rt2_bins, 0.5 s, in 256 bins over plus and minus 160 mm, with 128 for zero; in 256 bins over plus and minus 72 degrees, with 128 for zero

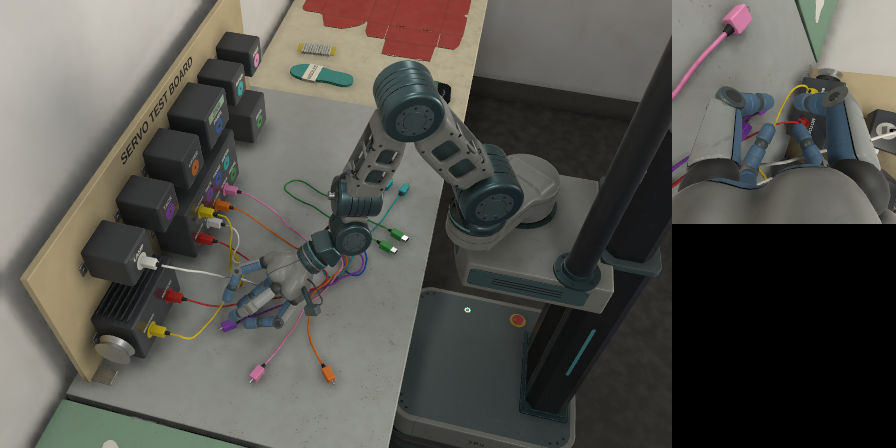R 554 380 892, 69 48 -53, 71 -36 60, 43, tips 0 -31 157, 31 0 157, 0 31 157, -31 0 157. Base. Camera 223 992 1932, 15 -63 -76, -97 -24 1

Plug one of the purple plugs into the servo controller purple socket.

0 146 129 105 128 128 129 186 128 128 128 128 128 128 128 128 128 128 128 128 128 128 128
